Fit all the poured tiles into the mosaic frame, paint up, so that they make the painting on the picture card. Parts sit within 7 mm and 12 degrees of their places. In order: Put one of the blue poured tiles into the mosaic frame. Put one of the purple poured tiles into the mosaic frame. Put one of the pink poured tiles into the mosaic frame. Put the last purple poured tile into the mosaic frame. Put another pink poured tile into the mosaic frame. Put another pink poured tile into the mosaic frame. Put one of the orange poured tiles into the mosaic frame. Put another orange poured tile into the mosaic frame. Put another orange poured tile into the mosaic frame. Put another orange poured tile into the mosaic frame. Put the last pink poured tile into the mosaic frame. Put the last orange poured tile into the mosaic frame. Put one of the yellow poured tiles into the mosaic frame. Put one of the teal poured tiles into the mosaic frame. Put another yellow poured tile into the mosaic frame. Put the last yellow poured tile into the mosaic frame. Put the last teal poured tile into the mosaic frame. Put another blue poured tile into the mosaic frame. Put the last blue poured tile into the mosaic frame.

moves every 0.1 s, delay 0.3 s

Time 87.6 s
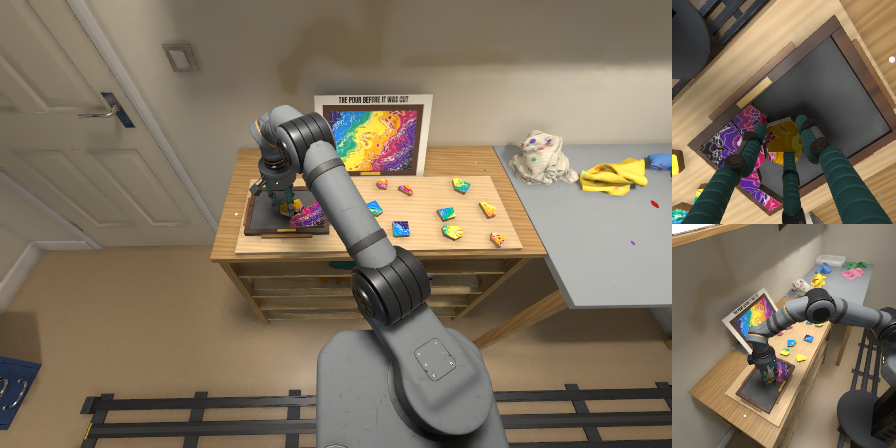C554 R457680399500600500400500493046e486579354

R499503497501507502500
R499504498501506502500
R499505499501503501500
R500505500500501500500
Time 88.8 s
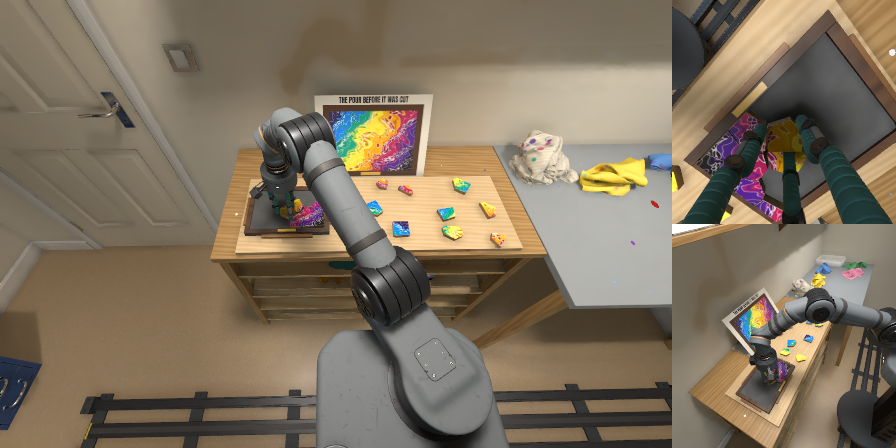C554 R457683398498600501400498501046e486579355

R500500500500500500512
hold
hold
hold
hold
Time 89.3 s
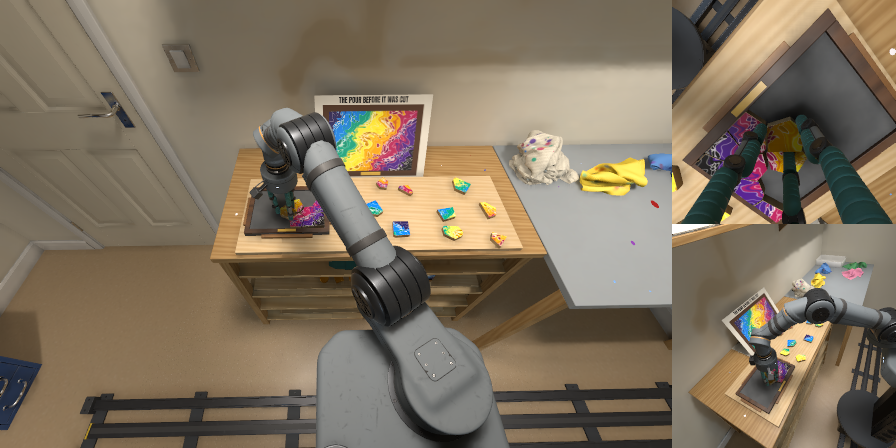C554 R457683398498600501400498501048e486579355

R500495500
R500488500
R505486500500501500500
R512489500500503500500
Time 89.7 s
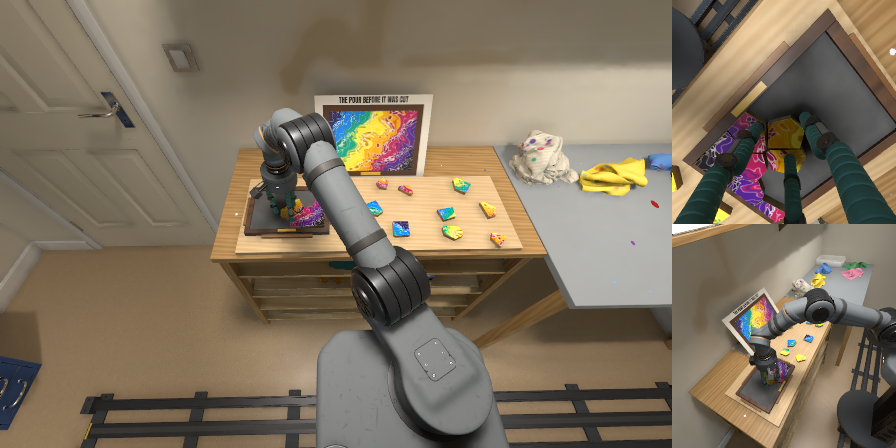C554 R457682398498600501400498500058e486579354

R524493501500507500500
R536495501500511500500
R547496501499514500500
R556498502499516500500
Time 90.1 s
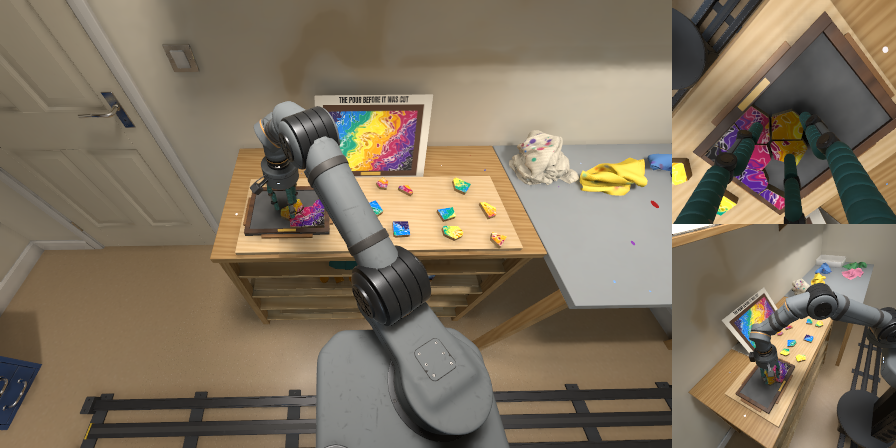C554 R461678399498600502400497504058e490573354

R561500502499518499500
R562500502499518499500
R561500502500518500500
R561500502500518500500
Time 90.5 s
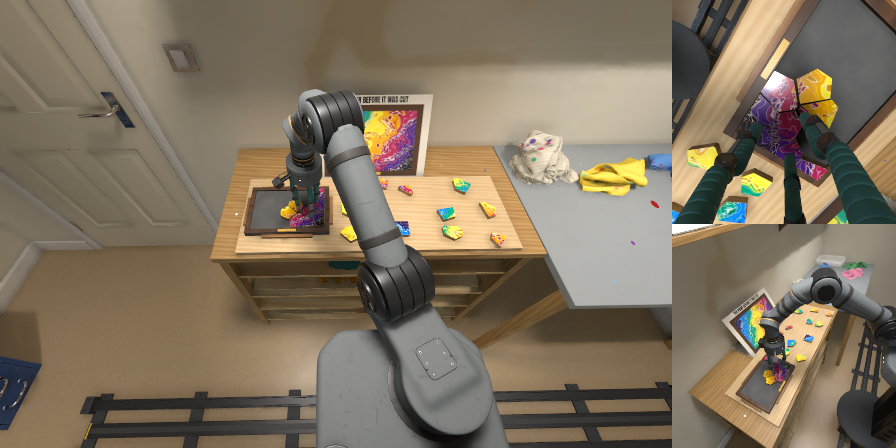C554 R483677400498600502404497526058e504566356

R561500502499518499500
R561500502499518499500
R561500502500518499500
R561500502500517499500
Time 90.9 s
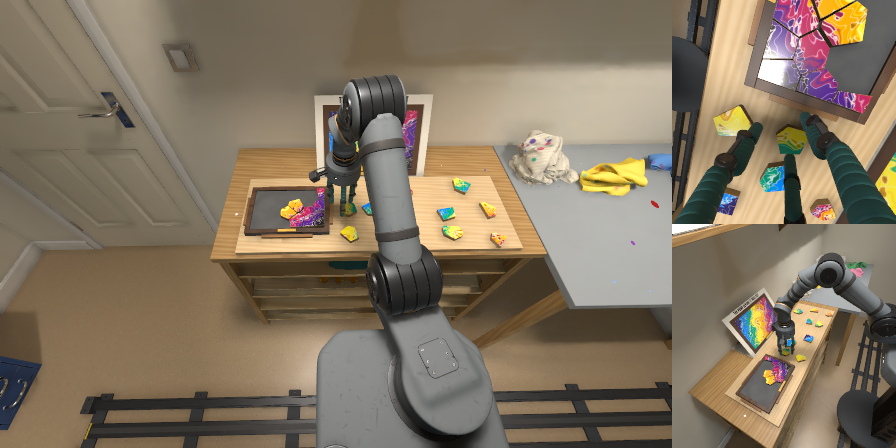C554 R510677401498600502415497552058e521562358

R561500502499517499500
R561500502499518500500
R561500503500518500500
R561500503500518499500
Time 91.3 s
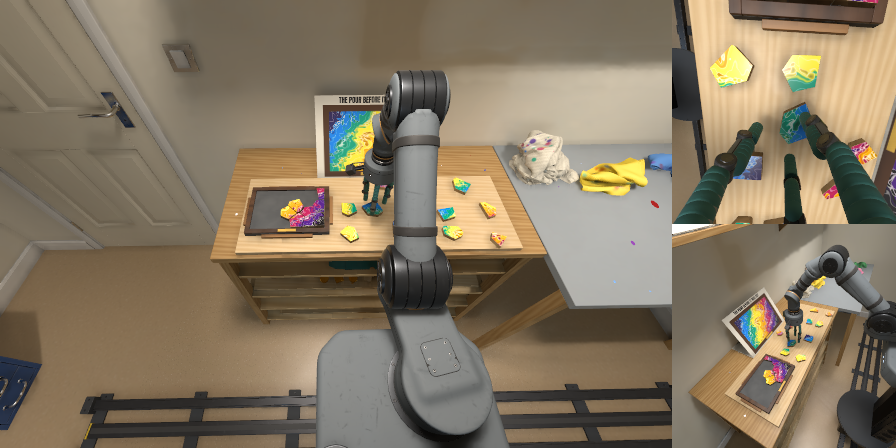C554 R541677402499600501435498576058e539561359

R561500503500518499500
R561500502500518499500
R561500502501518499500
R561500502501518500500
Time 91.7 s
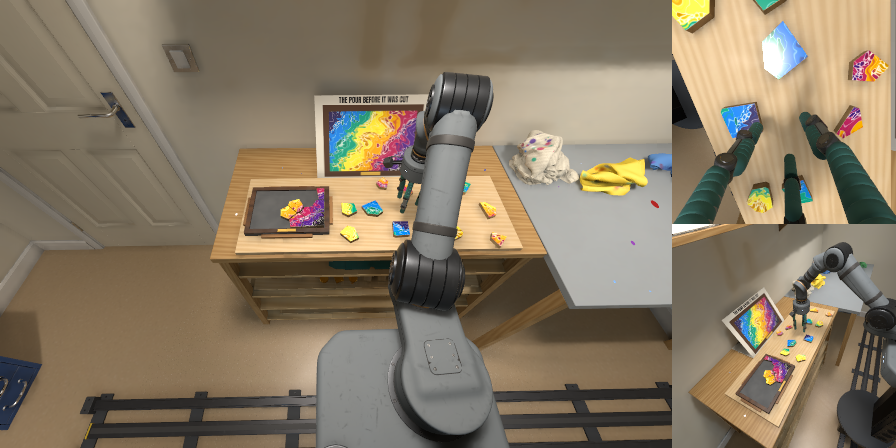C554 R565677403499600501455499589058e556564360

R561500503501518500500
R562500503500518499500
R562501503500518499500
R561501503501517499500
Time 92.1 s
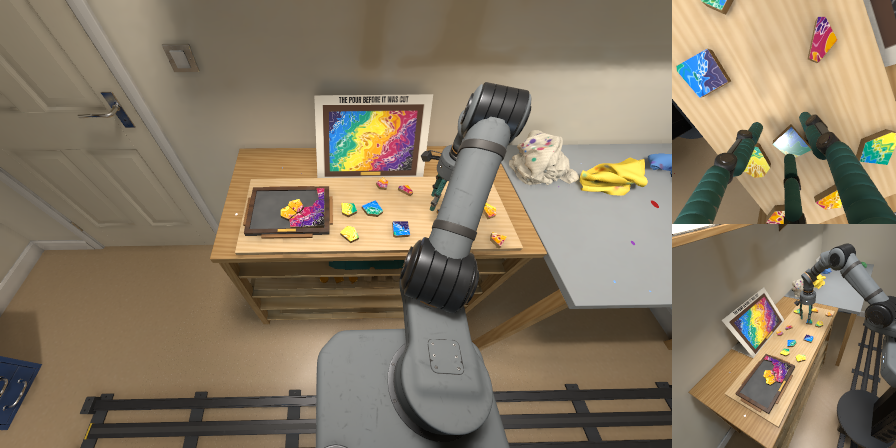C554 R593676404500600502482498598058e574570359

R557503503501516499500
R550506503501514499500
R538510503501511499500
R525513503501507499500
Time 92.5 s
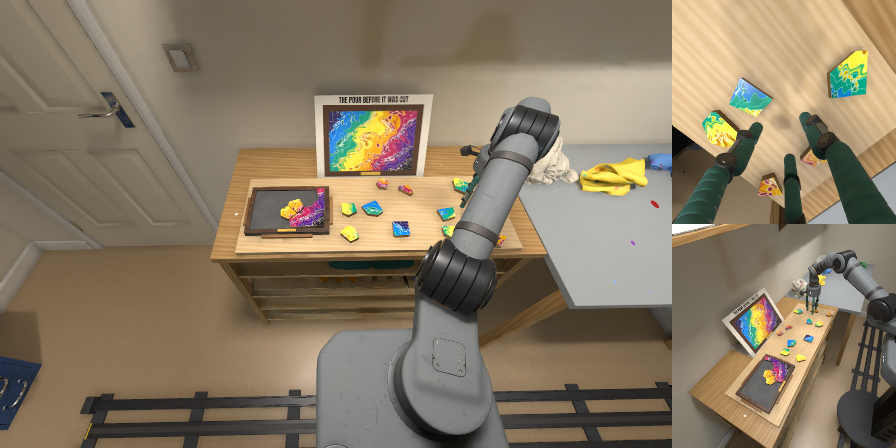C554 R623677405501600501512499599058e591583358

R513510502501504499500
R505504502
hold
hold
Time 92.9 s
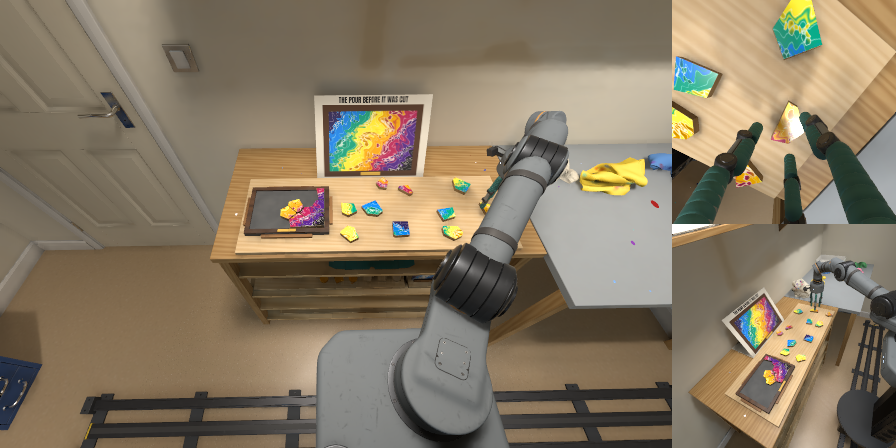C554 R635682405501600501524499597058e600596358

R501500500
hold
hold
R501500501
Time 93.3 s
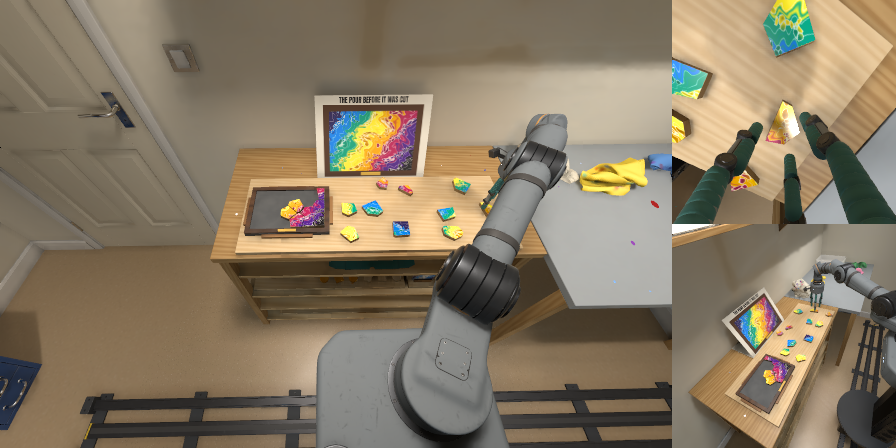C554 R635682406501600502524498597058e600596358

R502500501
hold
hold
hold
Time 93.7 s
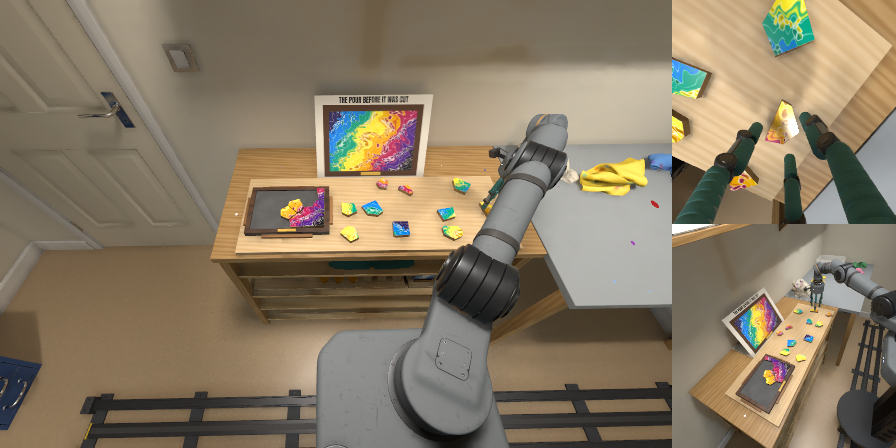C554 R636682406502600502524498597058e601597358

R499505500
R500510500
R500513500
R500513500
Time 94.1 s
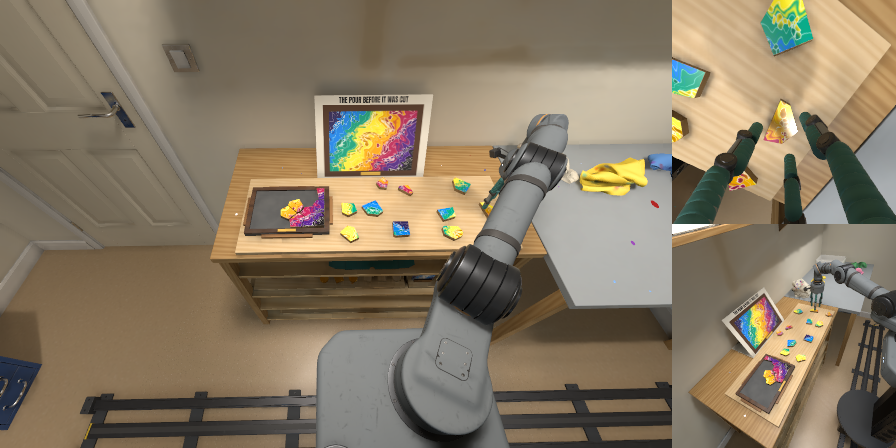C554 R636682406502600502524498597058e601598358

R500510500
R500507500
hold
hold
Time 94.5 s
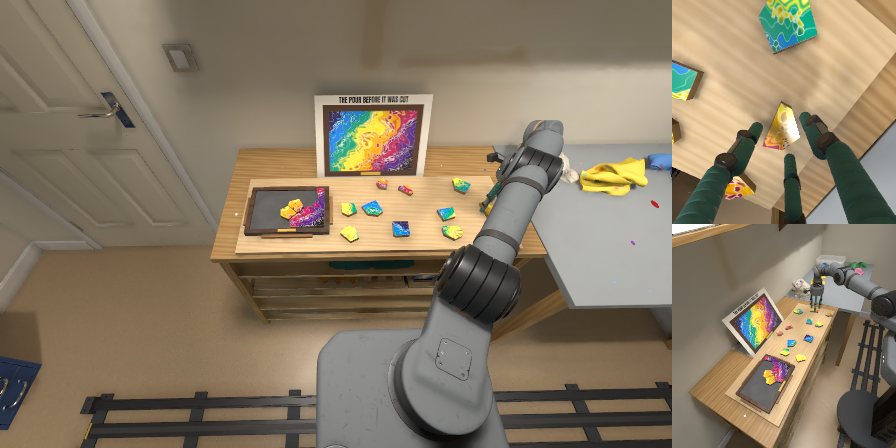C554 R635688406501600502524498597058e601601358

hold
hold
hold
hold
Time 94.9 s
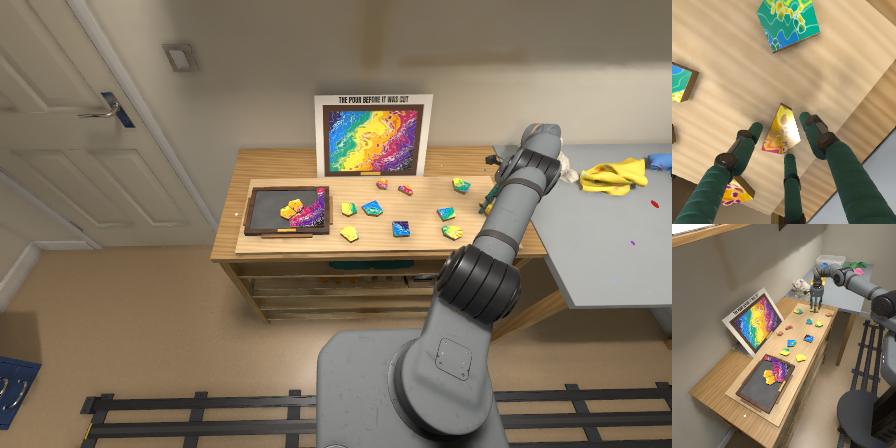C554 R636689406502600502524498597058e601602358

R499500500
hold
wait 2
R500500500500500500479
hold
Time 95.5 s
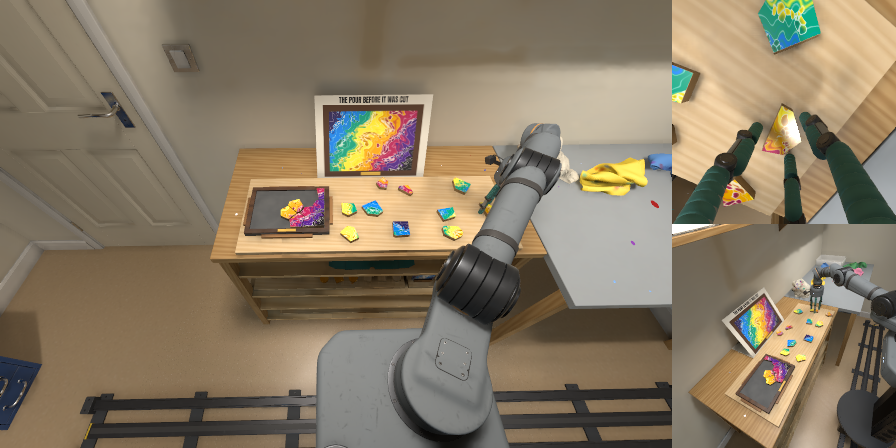C554 R635689406502600502524498597058e601601358

hold
hold
hold
hold
hold
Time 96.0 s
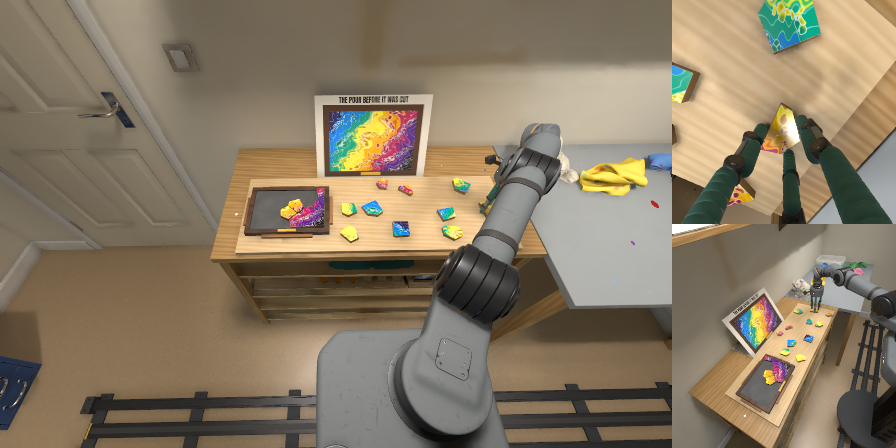C554 R635689406502600502524498597043e600601358

R500500500500500500493
R500494500500500500504
R500484500
R496478499500499500500
R489478499500497500500
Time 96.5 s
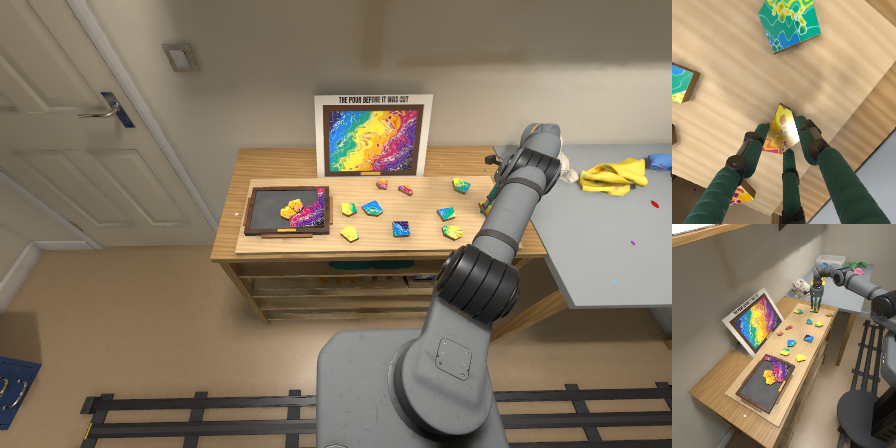C554 R635688406502600502524498597043e600600358

R477481498500495500500
R464485497499492500500
R451490496499489500500
R442496494498487500500
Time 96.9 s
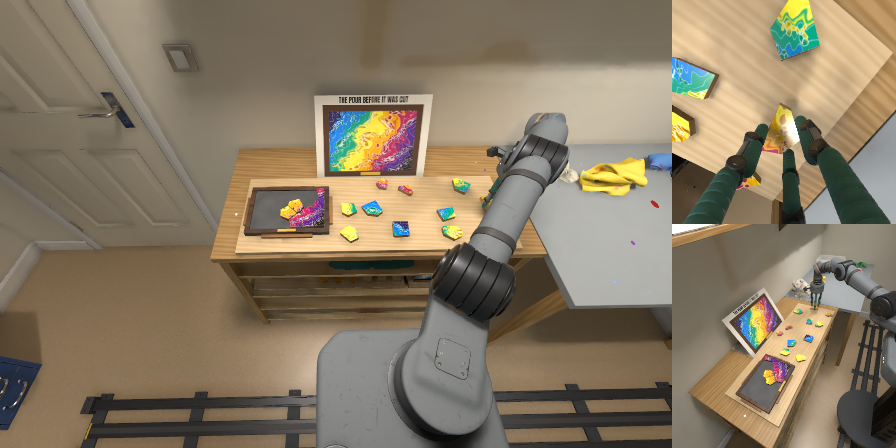C554 R630679406502600503520497598043e596588358

R437499493498487500500
R436500494498486501500
R436500494499486501500
R437500494499486501500
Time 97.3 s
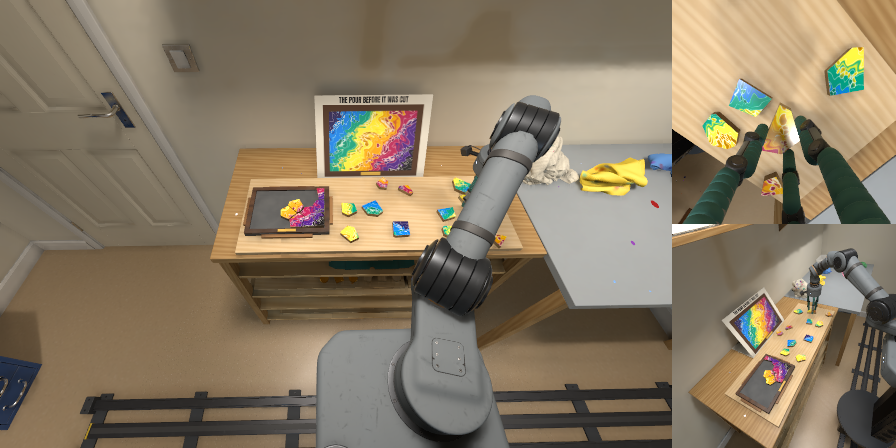C554 R606676404502600503502497600043e579573358

R437500494499486500500
R437500494499486500500
R437500494499486501500
R437500494499486501500
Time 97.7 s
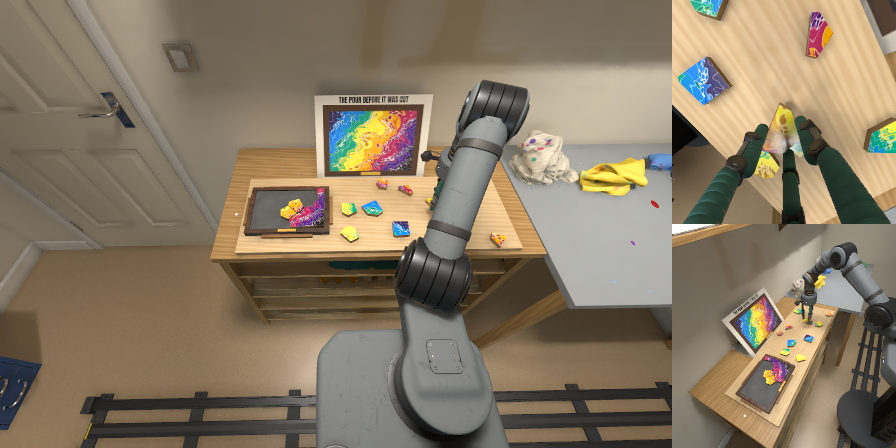C554 R574676401502600502477498597043e560564358

R437500494499486500500
R437500495499486500500
R437500495499486501500
R437500495499486501500
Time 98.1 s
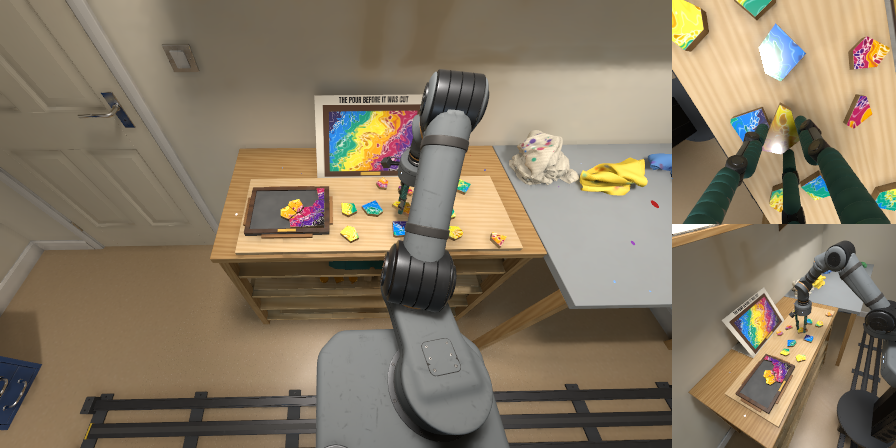C554 R550676398501600502459499591043e542560357

R438500495499486501500
R438500495499486500500
R437500495500486500500
R437500495500486501500
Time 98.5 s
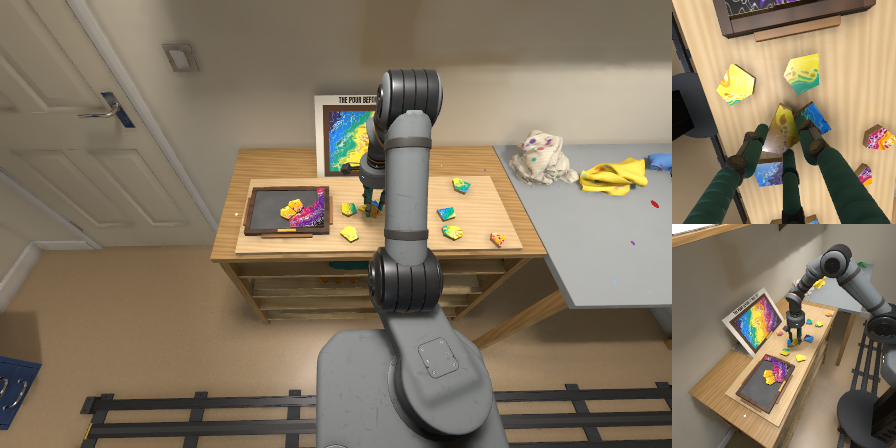C554 R518676396501600500438500579043e523559355

R437500495500486501500
R438500495500486501500
R437500495500486501500
R437500495500486501500
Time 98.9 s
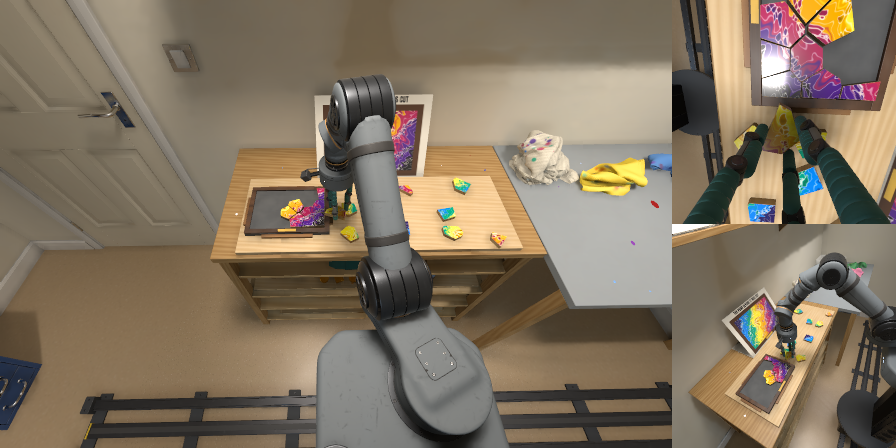C554 R493676394501600500424501565043e506562353

R441502496500487501500
R449504497500489501500
R461506497501491501500
R474508499501494501500
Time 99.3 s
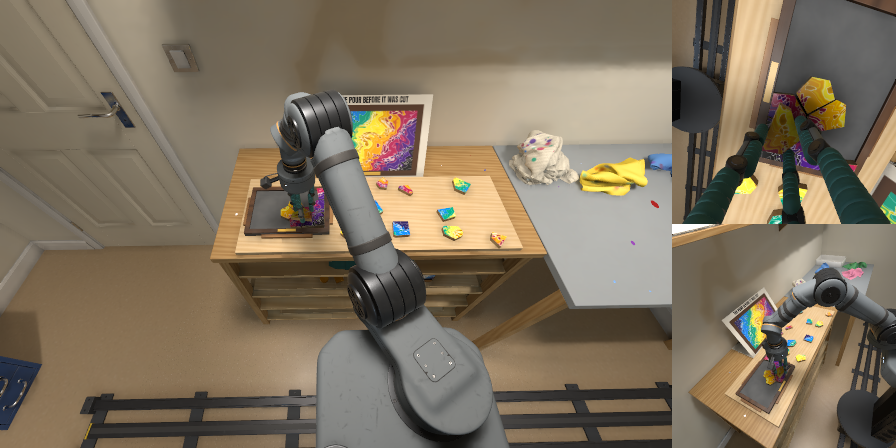C554 R466676391501600499412501548043e489568350

R485507499500497501500
hold
hold
hold
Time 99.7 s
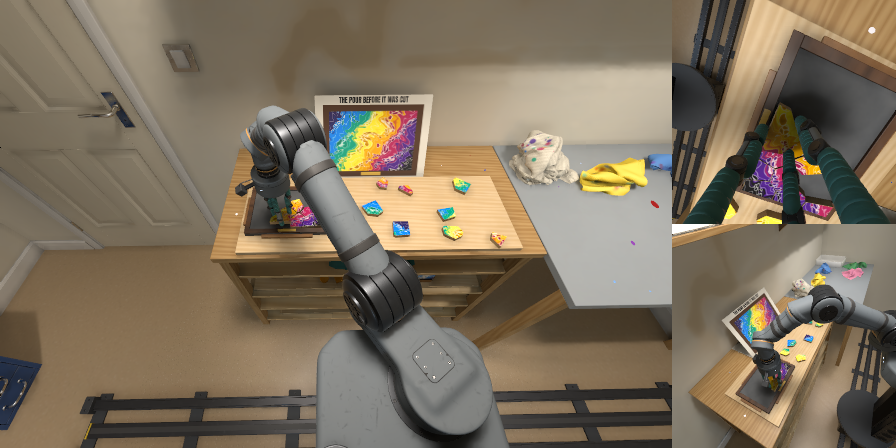C554 R453679390500600500408501539043e481575349

hold
R500500501501500500500
R498502500502500500500
R497503499503500501500
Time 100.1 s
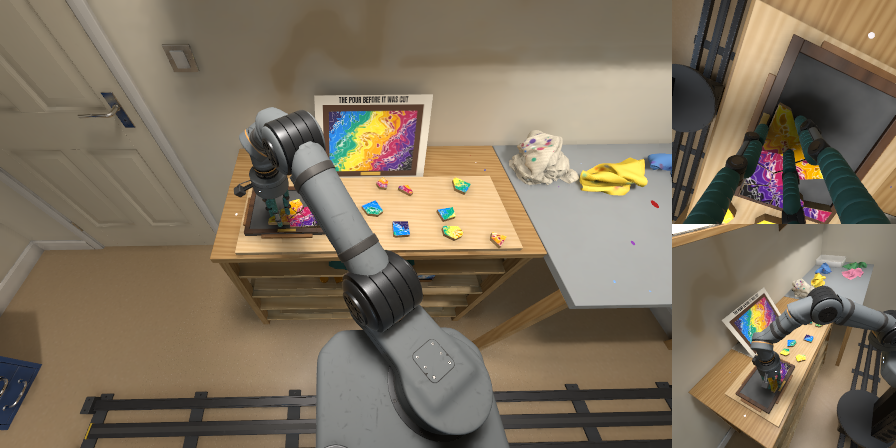C554 R453680390500600500408500539043e481574349

R498504499
R500505500501500500500
R500505501
R500504500
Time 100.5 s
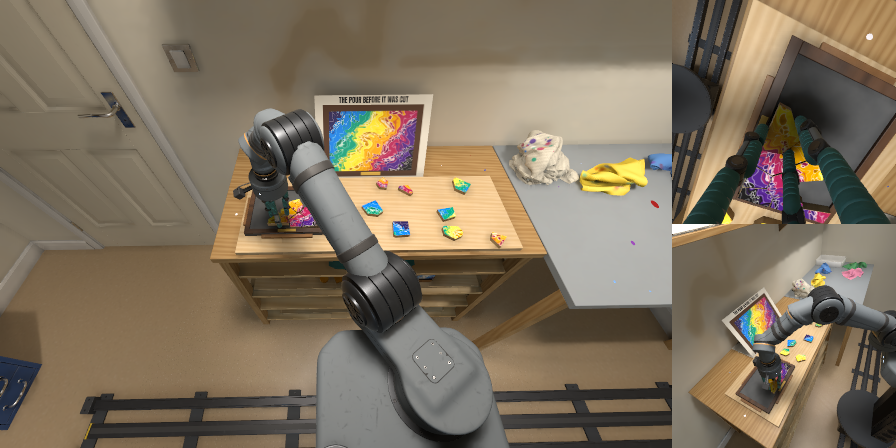C554 R452681390499600503408498539043e481573348

R501502499
R503502499
R503502500
hold
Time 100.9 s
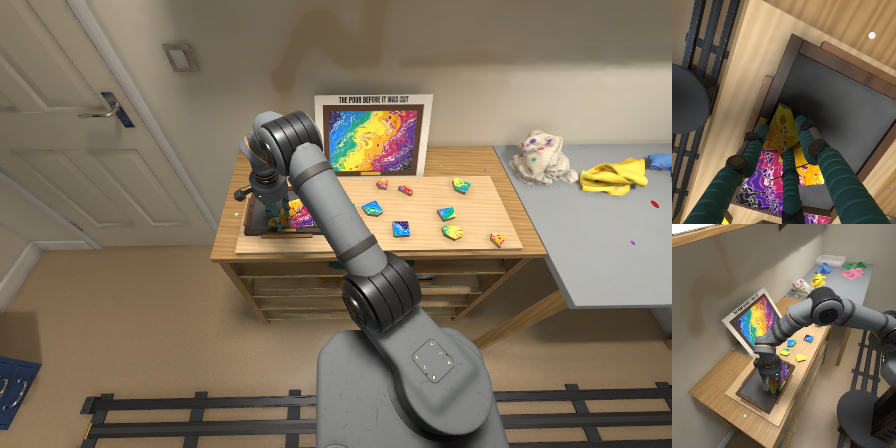C554 R452683390499600503408498539043e480574348

hold
R500500500500500500510
R500500500500500500506
hold
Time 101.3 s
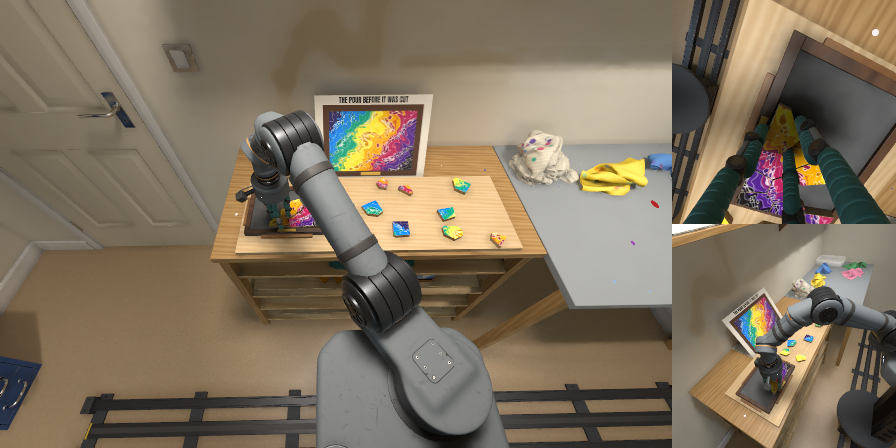C554 R453683390499600503408498539043e481574349

hold
hold
R500496500
R500488500
R504486502500501500500
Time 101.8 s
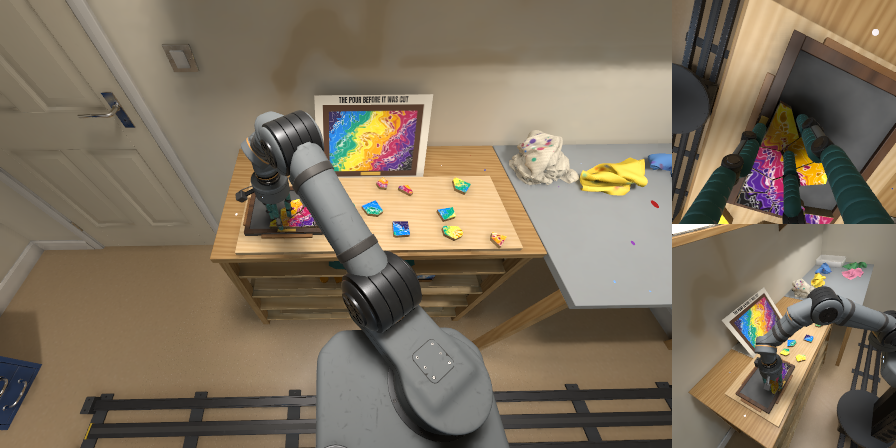C554 R453683390499600503408498539049e481574349

R509489504500502500500
R519493510500503500500
R530495516500505500500
R540497521500507500500
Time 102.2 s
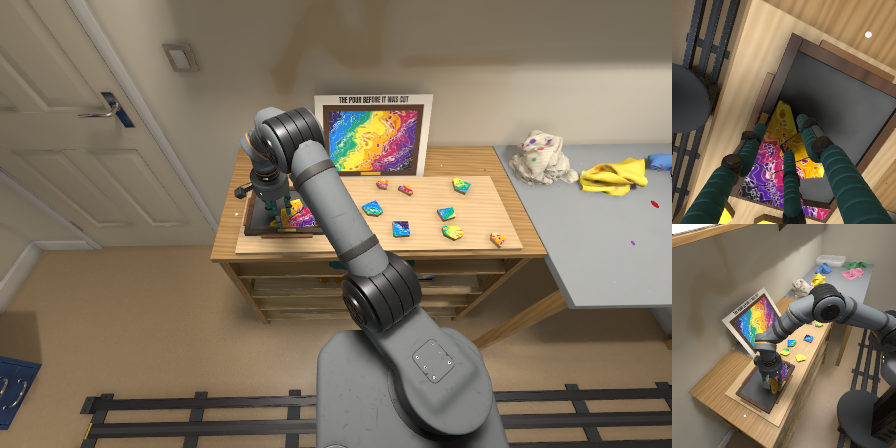C554 R455678391499600503408498540049e483571348

R547498524500507500500
R551499526500508500500
R550500526500509500500
R550500526501509500500
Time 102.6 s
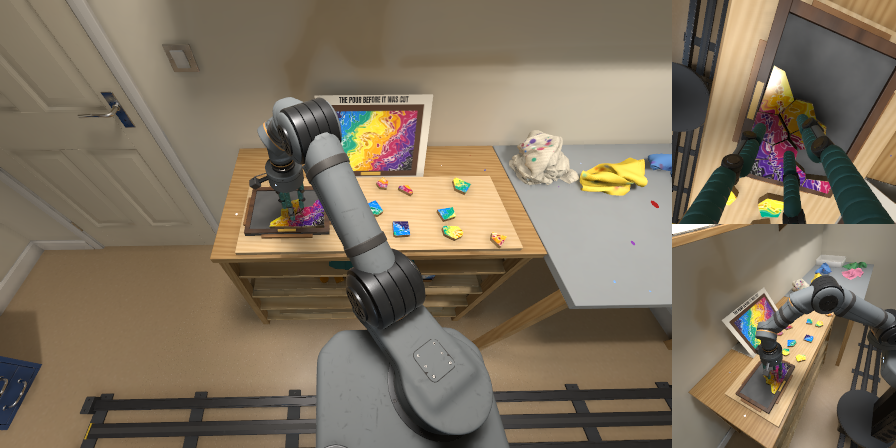C554 R471677400499600504412498548049e493569353

R551500526501508500500
R551500526500508500500
R551501526500509500500
R550501526501509500500
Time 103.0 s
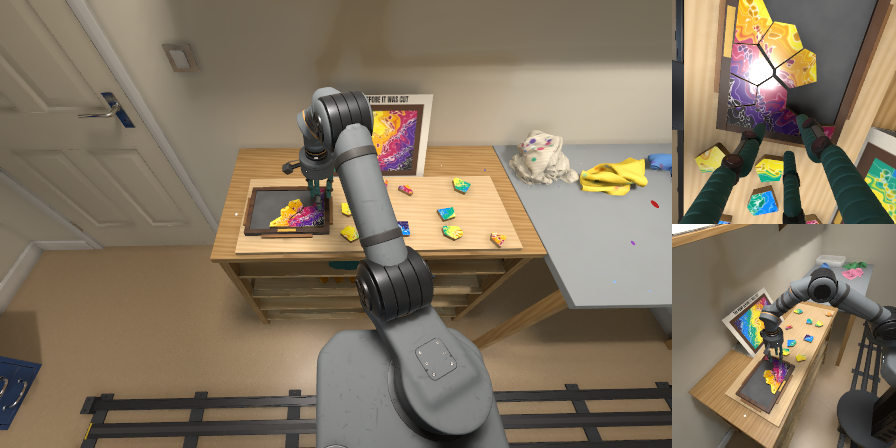C554 R494676411499600505420497559049e508571360

R550500526501508500500
R550500526501508500500
R551501527501509500500
R547503525501508500500
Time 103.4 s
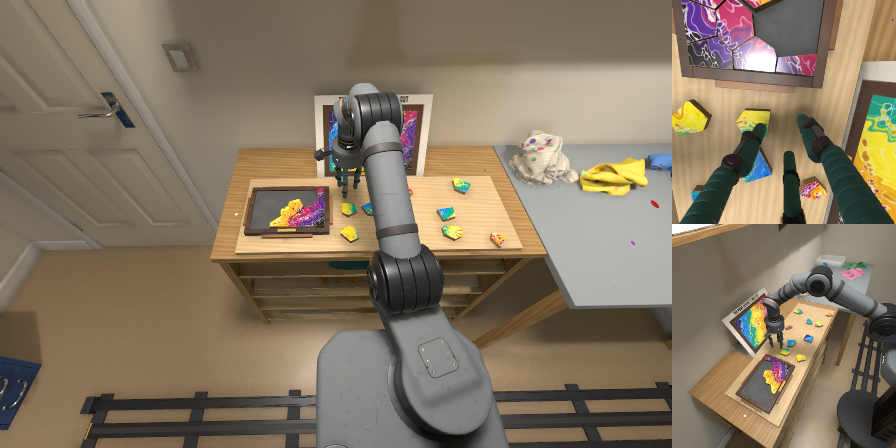C554 R514677421500600505427497568049e523576367

R541506521501507500500
R530509516501505500500
R520513512501503500500
R510511507501502500500
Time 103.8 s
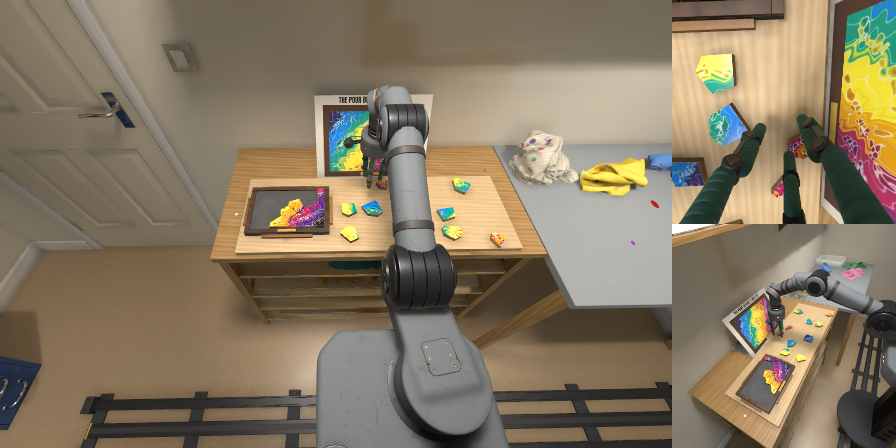C554 R537678433500600505437496578049e536588373

R504505503
hold
hold
R500501501500500500508
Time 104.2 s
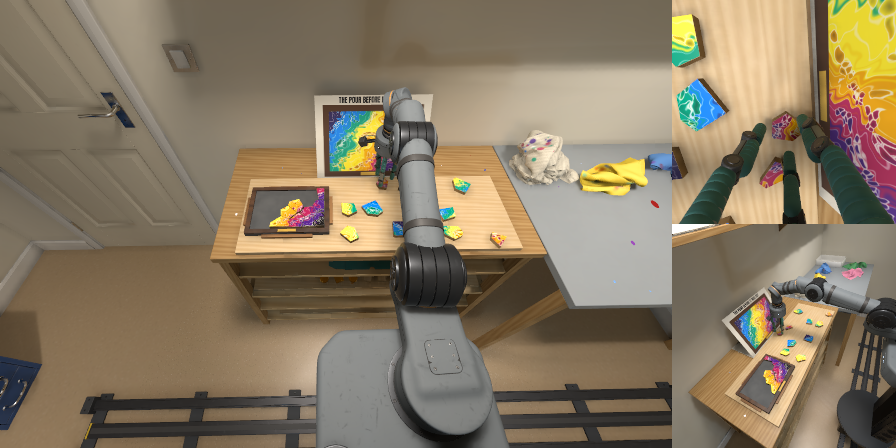C554 R543682436500600505440496580049e541596375

R500505501
R500509501
R500512501
R500512500
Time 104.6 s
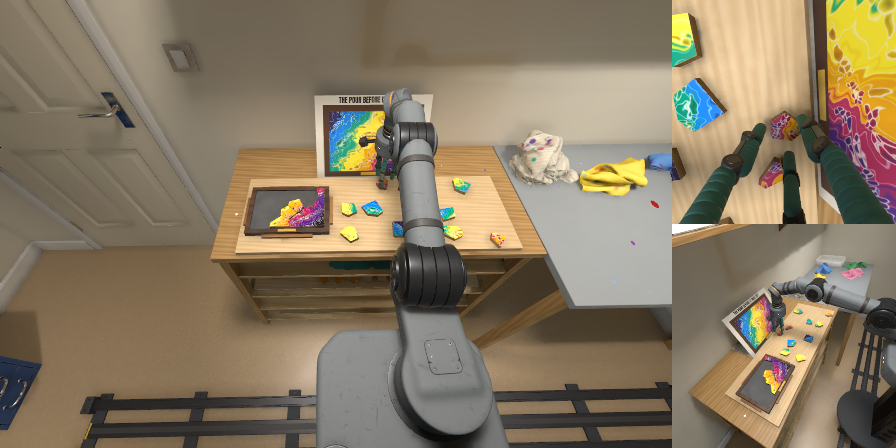C554 R543682437500600506440495580051e541597375

R500511500
R500507500
R500503500
hold
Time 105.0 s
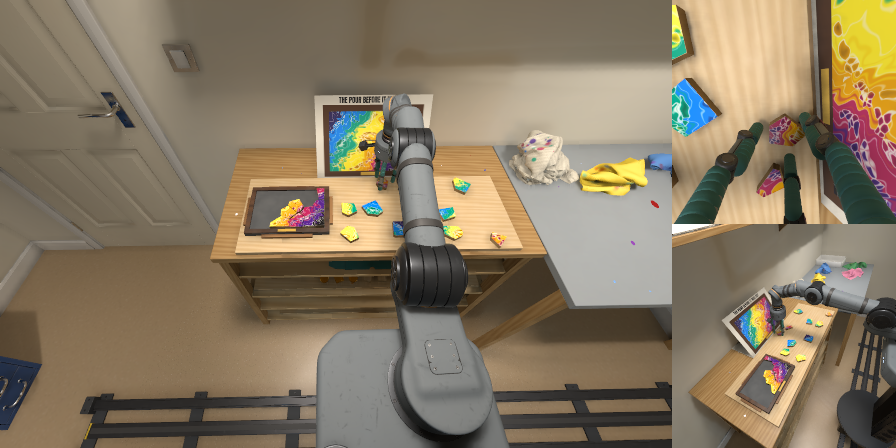C554 R543687437500600505440496580057e541601375

hold
R500500500500499500479
hold
hold
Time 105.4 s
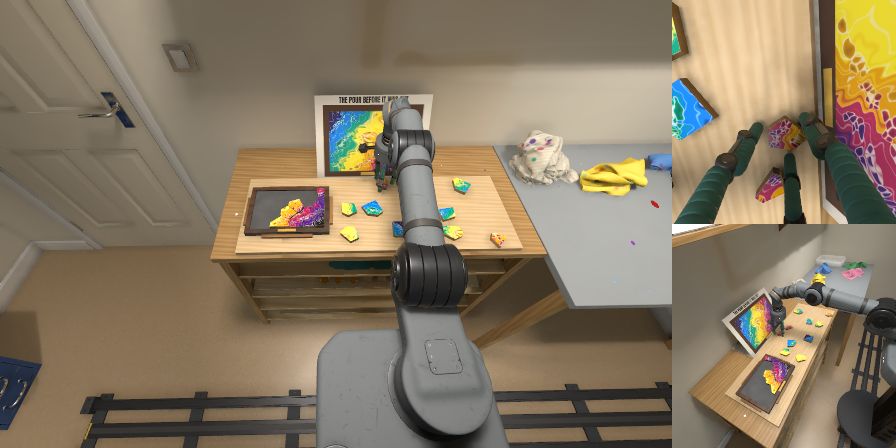C554 R543689437500600506440496580057e541601375

hold
hold
hold
R500499500
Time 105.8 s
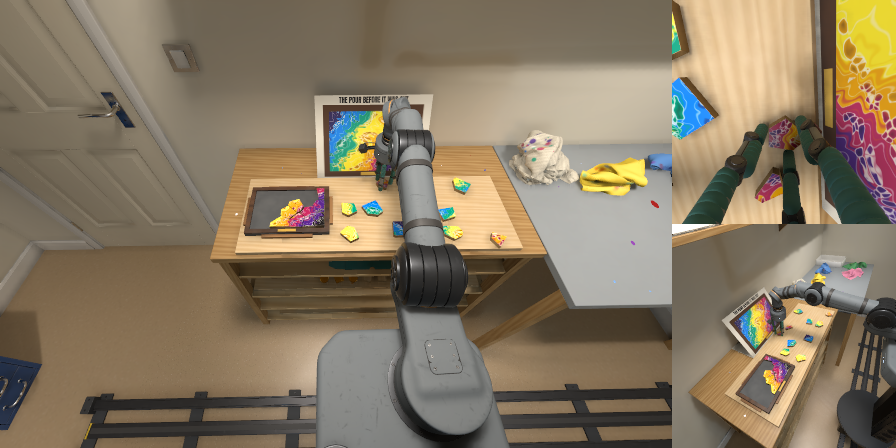C554 R543689437500600506439496579042e541601375

R500490500500500500493
R499480500500500500504
R494477497500497500500
R486479494500493500500
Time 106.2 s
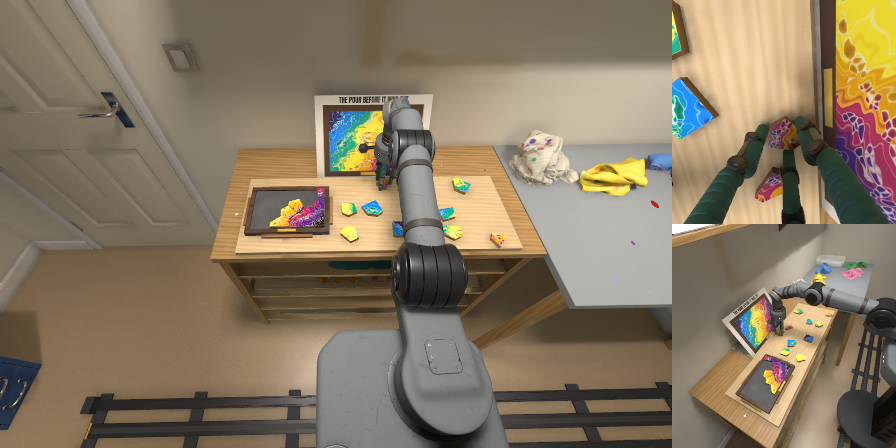C554 R543687437500600506439495579041e541600375

R475483491499488499500
R466487487498483498500
R457493484498477498500
R451498482498474499500
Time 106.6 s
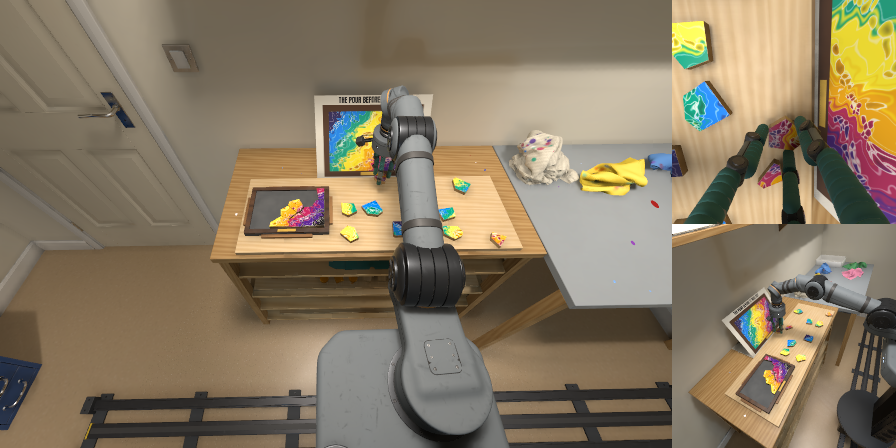C554 R535677434500600506429496570041e537589373

R449500481498473499500
R449500481498473500500
R449500481498473500500
R448500481499473500500
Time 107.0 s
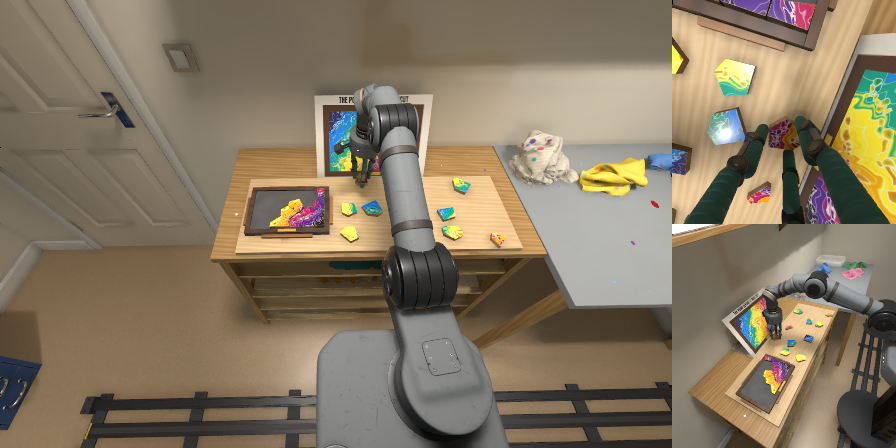C554 R513676426501600503407499537041e524582370

R448500481499473500500
R450501481498474500500
R456503483498477500500
R462505486499481500500
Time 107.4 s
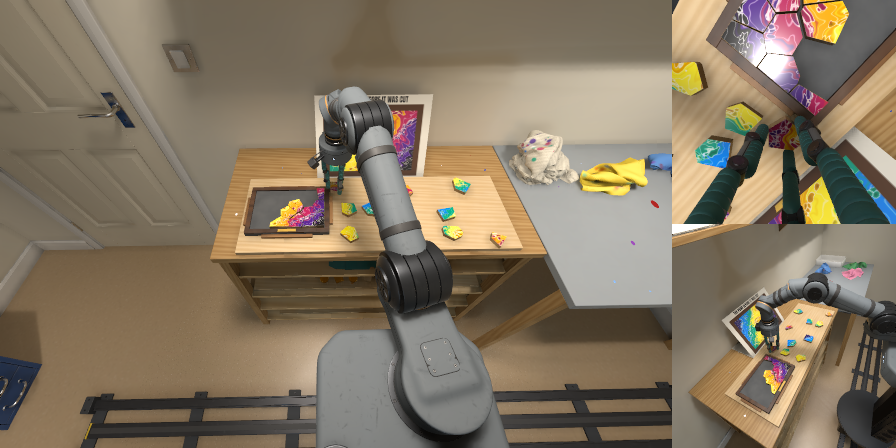C554 R493676419500600502400500500041e510579366

R473507491499486500500
R483508494499491501500
R493505498500496501500
R498502499
